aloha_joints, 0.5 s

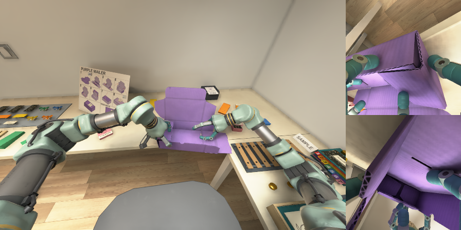R joints 35 48 -25 99 -108 86 17, 518 -202 46, 23 78 -58, -96 28 -1, 73, tips 0 -45 147, 38 22 146, -39 22 147. L joints 77 23 -75 114 -142 100 138, 474 -16 65, 23 -33 -91, 20 94 -29, 70, tips 0 45 146, 39 -23 147, -34 -19 147. Torso joints 270. Base. Head -7 40. Camera 108 -10 515, 76 -9 -65, -12 -99 0
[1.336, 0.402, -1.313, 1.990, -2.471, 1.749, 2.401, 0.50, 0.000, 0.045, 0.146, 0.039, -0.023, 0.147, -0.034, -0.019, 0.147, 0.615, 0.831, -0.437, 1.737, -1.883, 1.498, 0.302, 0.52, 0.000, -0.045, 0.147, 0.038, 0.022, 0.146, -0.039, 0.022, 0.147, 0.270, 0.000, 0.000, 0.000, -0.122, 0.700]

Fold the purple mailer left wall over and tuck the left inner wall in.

[1.453, 0.271, -1.460, 1.688, -2.244, 1.884, 2.043, 0.04, 0.000, 0.015, 0.137, 0.003, -0.002, 0.131, 0.004, 0.002, 0.128, 0.594, 0.828, -0.437, 1.732, -1.885, 1.487, 0.290, 0.70, 0.000, -0.041, 0.146, 0.080, 0.036, 0.139, -0.039, 0.023, 0.147, 0.270, 0.000, 0.000, 0.000, -0.122, 0.700]
